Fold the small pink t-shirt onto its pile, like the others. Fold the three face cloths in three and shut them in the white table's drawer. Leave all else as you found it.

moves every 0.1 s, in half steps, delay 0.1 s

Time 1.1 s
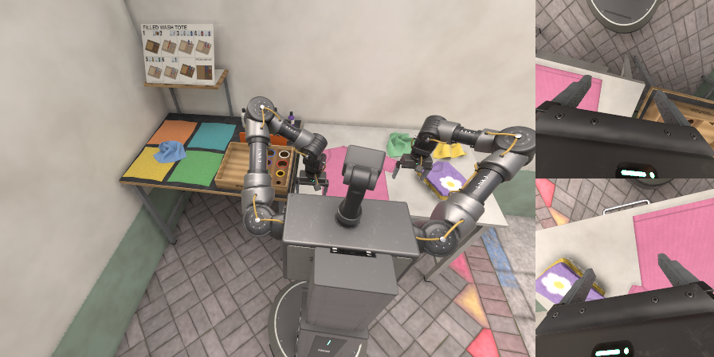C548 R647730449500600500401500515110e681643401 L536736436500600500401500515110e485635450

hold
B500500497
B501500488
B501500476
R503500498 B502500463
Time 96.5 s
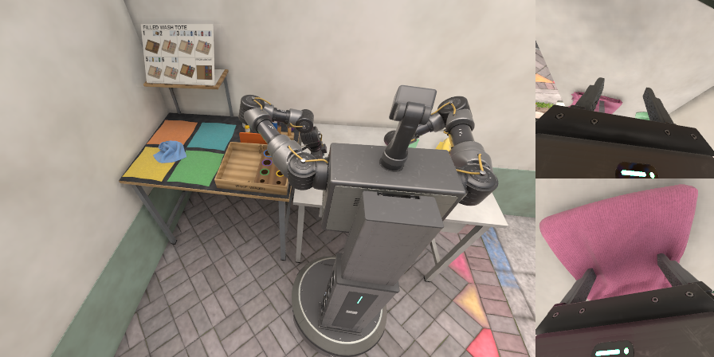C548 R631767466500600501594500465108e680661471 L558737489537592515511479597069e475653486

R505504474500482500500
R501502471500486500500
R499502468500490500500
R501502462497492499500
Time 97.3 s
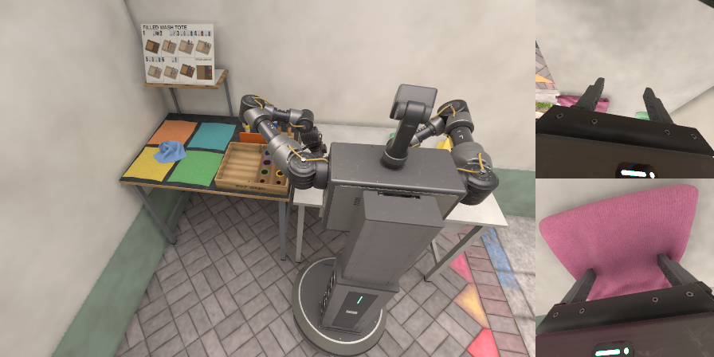C548 R631767453500600501598500482108e678663471 L558737489537592515511479597069e475653486

R496504463498494501500
R498504466498494501500
R500502472
R499502479499498498500
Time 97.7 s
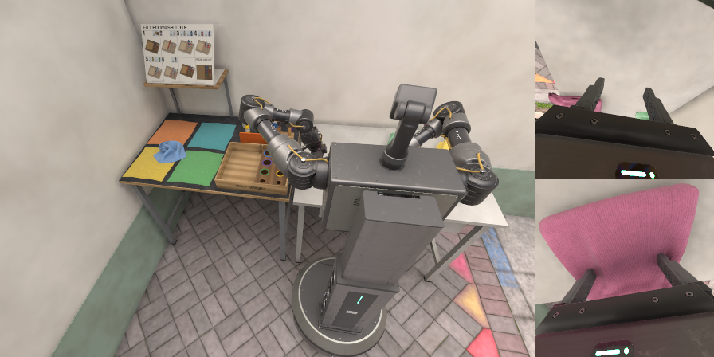C548 R631767446500600500599501486108e676665472 L558737489537592515511479597069e475653486

R498502485
R499502491500498500500
hold
R501504497
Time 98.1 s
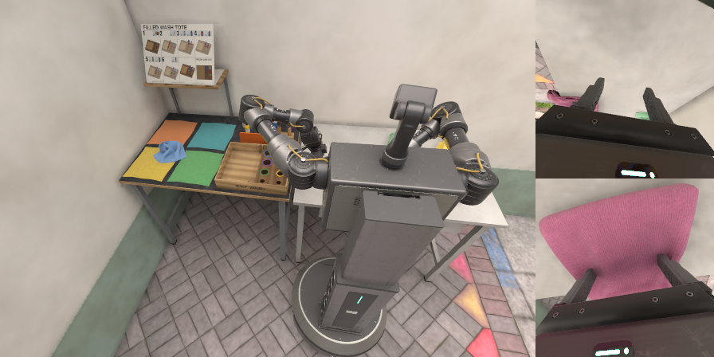C548 R630767444500600501599500487108e674666472 L558737489537592515511479597069e475653486

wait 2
R501502497
hold
R501496497 L502498499
R502488499 L504498500
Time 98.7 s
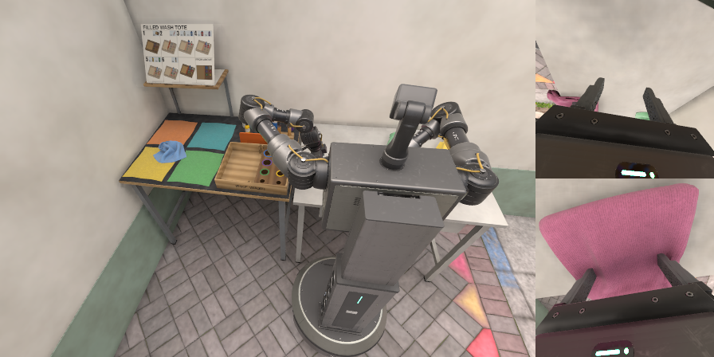C548 R631767444500600501599500487108e674666473 L558737489537592515511479597069e475653486

R500478500 L507496500
R501468502500500500494 L508494502
R500464507501508502500e502456499 L513490502
R501466513502518503485 L514490501499502498500
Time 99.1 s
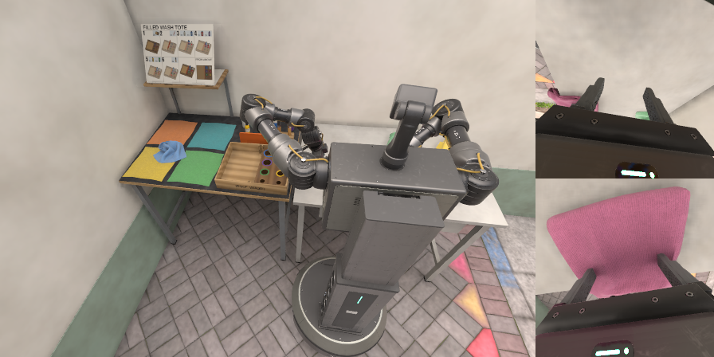C548 R631762444500600501599500487102e674659473 L559736489537592515511479597069e477652487

R503470524503534510500 L517488501
R504472530505548513492 L519488500
R505472536506558518500 L523486503502502499500
R504474537506562518496 L523486503
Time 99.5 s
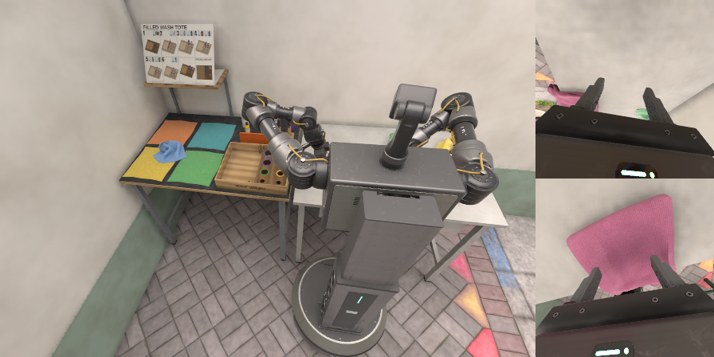C548 R631755449494600505592508461085e684653469 L563734489538592515512479597069e480650488

R502476538504560519500 L520486502501502497500
R499478540502558520495e555486472 L518486503
R499480540502560522500e556490469 L518488503
R498480543501562525497 L518488503
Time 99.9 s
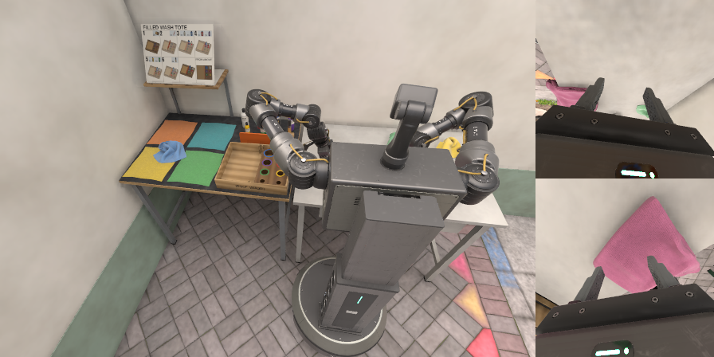C548 R631750457483598512564520426076e695651463 L567731490539591515513479597069e483648489

R498482543499562526500 L517490501502502499500e514486503
R496482544498562527500 L513490502
R496484540495556526500 L508492502
R495486535495550524497 L505496501
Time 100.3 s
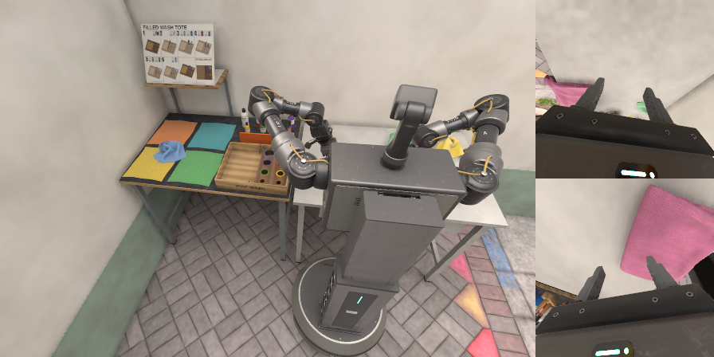C548 R631747466472594521521527406073e705652457 L570729491540591515514478597069e485646490

R495490526495538519500 L504498500
R497494518497526514500
R500496512498514508500
hold
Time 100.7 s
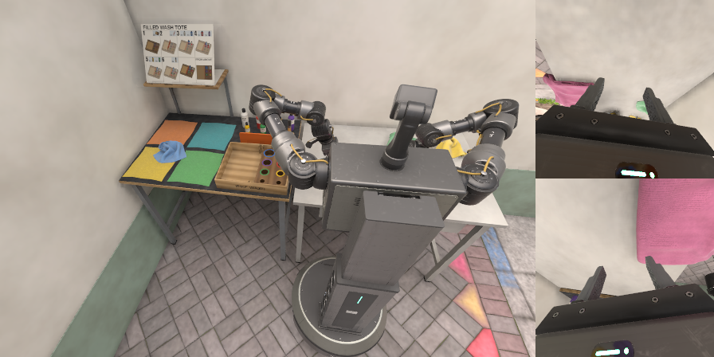C548 R630745471467591525494525403070e709654454 L571728491540591515514478597069e486646490

hold
hold
hold
B500500501
B500500506
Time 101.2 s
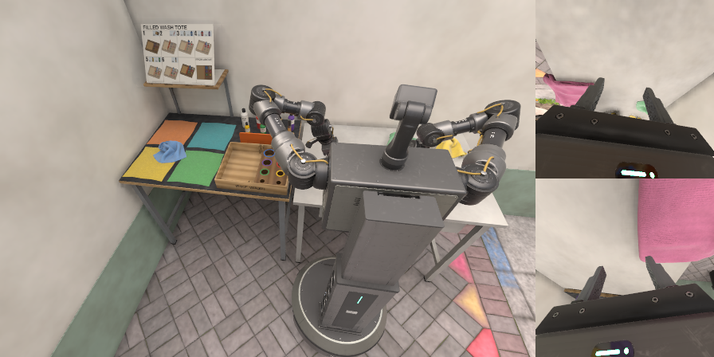C548 R630745472466591526493525403070e710654454 L571728491540591515514478597069e486646490

B499500515
B499500527
R496500500 L496500500 B498500537
L495500499499500498500 B498500546
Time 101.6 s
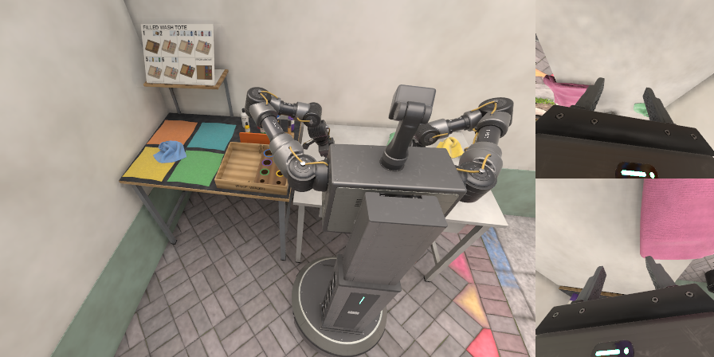C548 R623745475464591523500525403070e704654462 L563728489538591518507478597069e478646483

B497500554
B497500562
B497500569
R497498499 B497500573
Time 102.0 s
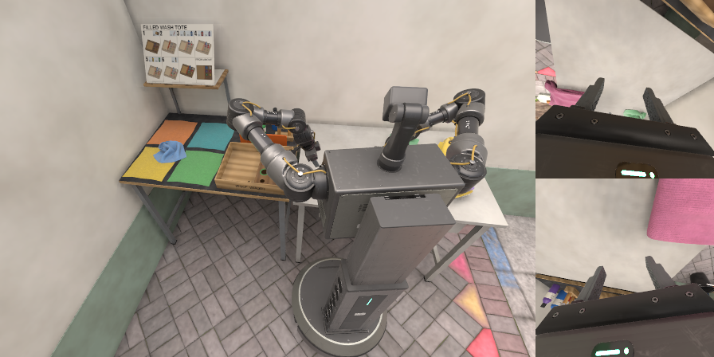C548 R605745479461591517517525405070e686654481 L543728483535590524490478597069e460646461

L498500501 B496500579
B496500582
B496500583
B496500582
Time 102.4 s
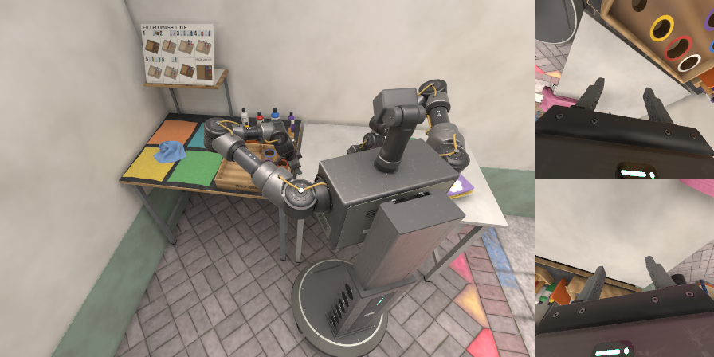C548 R579744480458591507539525411070e658654501 L518728469529590532467478592069e443646429

L502500499 B496500583
B497500579
B497500574
B497500569
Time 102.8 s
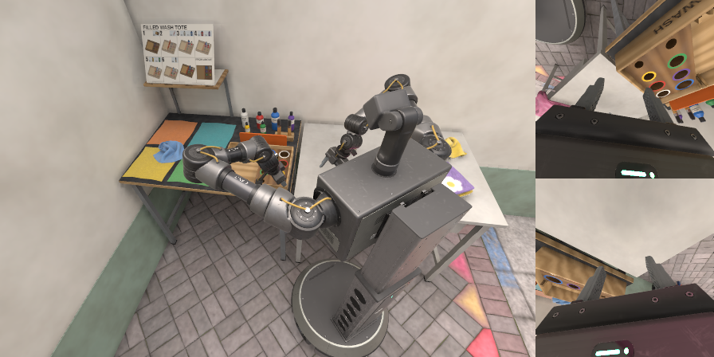C548 R555744475458591497558525422070e627654514 L498728450521590537447478582069e434646394

B497500562
B497500555
B497500546
R503500501 B498500537
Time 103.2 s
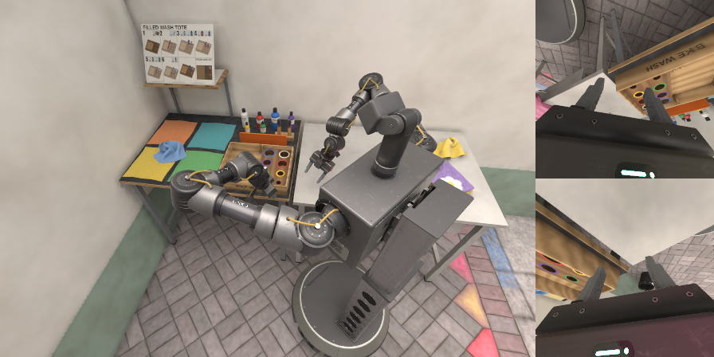C548 R539744468459591490570525433070e603654518 L487728434514590540434478572069e433646368

B499500526
L502500503 B499500516
R502502503 L503500505 B498500507
B491500501
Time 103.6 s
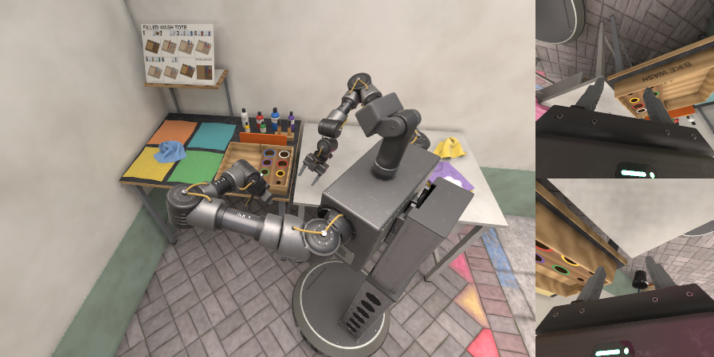C548 R534745465460591488574525437070e596654519 L484728429512590541430478568069e434646359

B477500500
B461500500
R507494491 B449500501
B444500501
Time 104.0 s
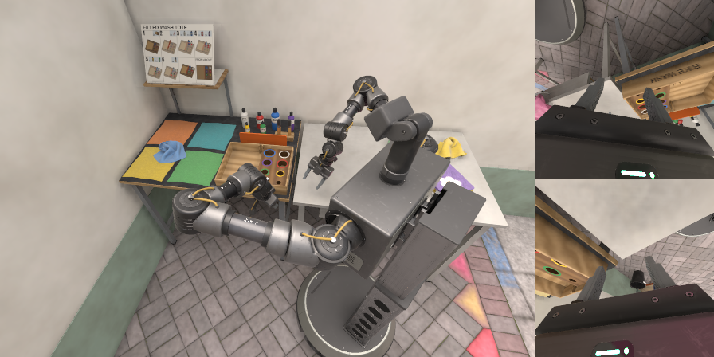C548 R544745455460591488574524437070e606654508 L494729419512591541430479568069e444646349

B443500501
B447500500
B454500500
B468500500
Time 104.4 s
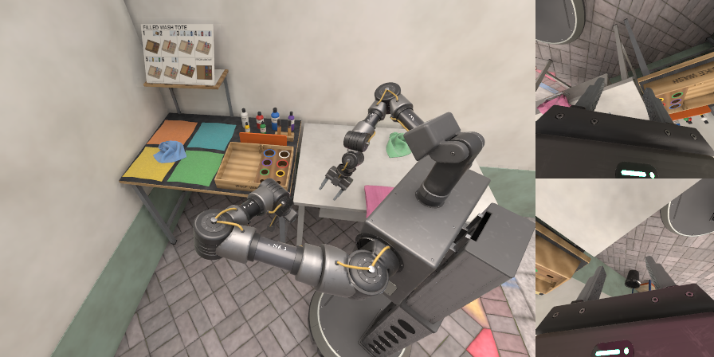C548 R560745439459591488574525437070e621654492 L510728402512590541430478568069e459646333

B484500500
B495500497
B499500489
B500500477
